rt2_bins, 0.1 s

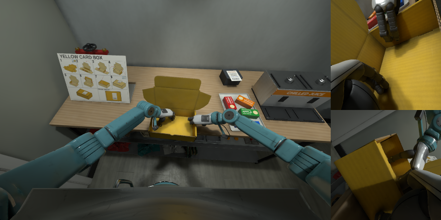R 480 -173 791, 38 12 -92, 7 98 16, 4, tips 16 39 122, 22 58 124, 5 59 123. L 494 -7 777, 1 0 -100, -54 84 0, 63, tips 15 -8 124, 21 -87 125, 4 -85 125. Base. Head 0 54. Camera 115 0 1431, 58 0 -81, 0 -100 0

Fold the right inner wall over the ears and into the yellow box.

0 128 129 127 119 120 125 255 128 127 129 128 128 128 128 128 128 128 128 128 128 128 128 97 128 128 128 128 128 128 128 128 129 128 128 128 128 128
